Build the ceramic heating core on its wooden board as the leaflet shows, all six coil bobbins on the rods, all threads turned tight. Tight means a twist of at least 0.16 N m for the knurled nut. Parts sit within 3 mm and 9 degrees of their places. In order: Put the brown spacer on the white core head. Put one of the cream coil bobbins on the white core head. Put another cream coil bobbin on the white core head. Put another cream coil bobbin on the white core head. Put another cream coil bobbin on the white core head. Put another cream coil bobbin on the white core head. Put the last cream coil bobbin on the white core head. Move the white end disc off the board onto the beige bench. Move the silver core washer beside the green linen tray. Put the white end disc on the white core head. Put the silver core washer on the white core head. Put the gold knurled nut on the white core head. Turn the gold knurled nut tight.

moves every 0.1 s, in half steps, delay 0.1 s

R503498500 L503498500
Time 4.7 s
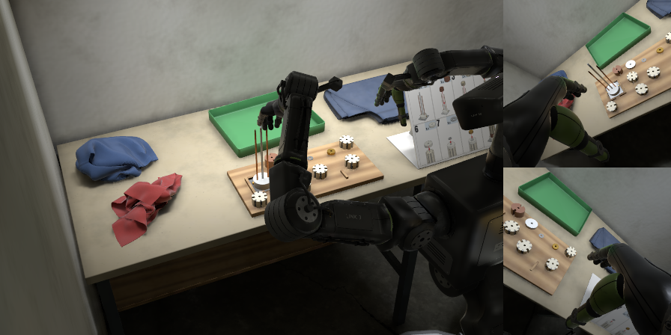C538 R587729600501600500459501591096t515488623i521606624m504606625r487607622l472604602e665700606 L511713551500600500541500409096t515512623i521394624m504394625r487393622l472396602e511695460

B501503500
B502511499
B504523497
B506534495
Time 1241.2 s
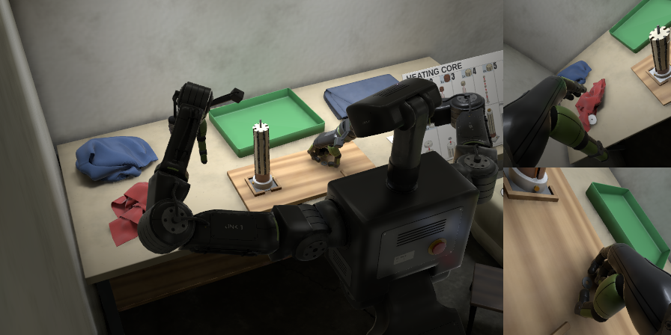C538 R545791622500600500417500555013t517527607i517566608m506543574r490540566l479539560e639728595 L456713544500600500537500407096t515512623i521394624m504394625r487393622l472396602e450693451

Ri501495500
Rt500502500i500495500
Rt500503500i500495500
Rt500504500i500495500
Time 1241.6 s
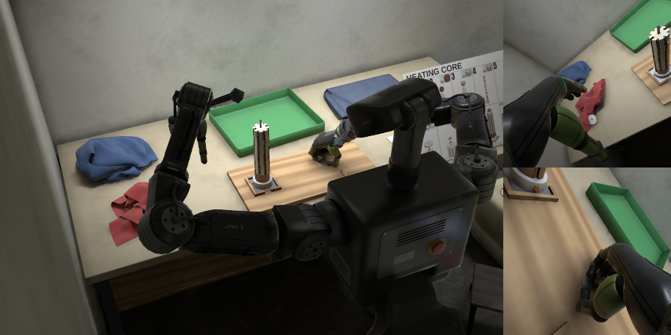C538 R545791622500600500417500555007t517530607i518560608m506543574r490540566l479539560e639728595 L456713543500600500537500407096t515512623i521394624m504394625r487393622l472396602e450693451

Rt501504500i501495500
Rt501504500i501495500
Rt500503500i500495500
Rt500503500i500495500
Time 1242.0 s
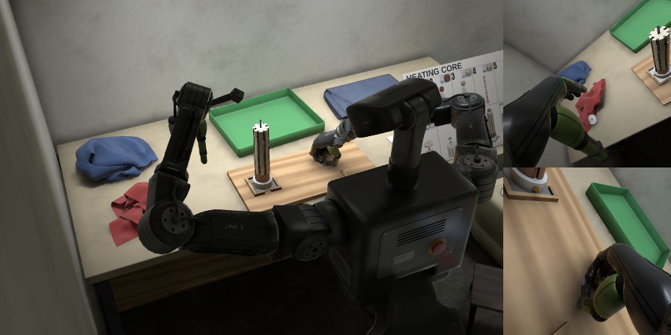C538 R545791622500600500417500555000t518534607i519555608m506543574r490540566l479539560e639728595 L456713543500600500537500407096t515512623i521394624m504394625r487393622l472396602e450693451

Rt500503500
Rt500503500i500501500
Rt500504500i500501500
Rt500505500
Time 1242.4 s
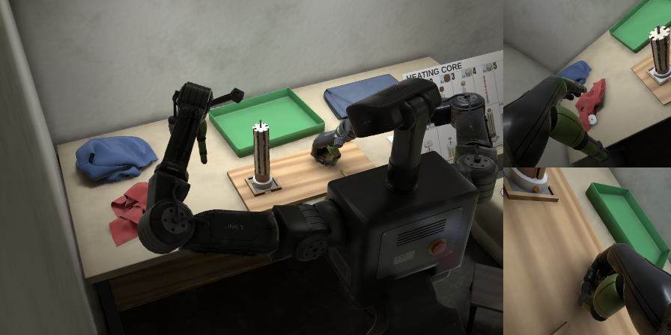C538 R545791622500600500417500555000t518538607i519552608m506543574r490540566l479539560e639728595 L456713543500600500537500407096t515512623i521394624m504394625r487393622l472396602e450693451

Rt500502500
Rt500502498i500497498m500500499r500500499l500500499
Rt501503497i501495497m500500497r500500497l500500497
R501496498m500500498r500500498l501500498
R501484498t500499499i500501499
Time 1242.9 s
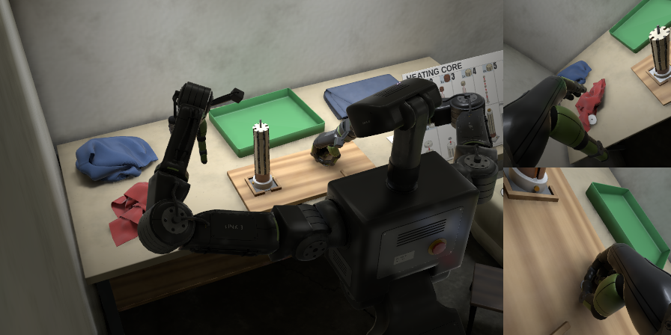C538 R545791622500600500417500555000t518540606i519551607m506543573r490540564l479539558e639728595 L456713544500600500537500407096t515512623i521394624m504394625r487393622l472396602e450693451

R501472498t499490501i498512501m500500501r500500501l500500501
R503466500t499485501i498517501m500500502r500500502l500500502
R503462500t500488500i498516501
R501462498t500491501
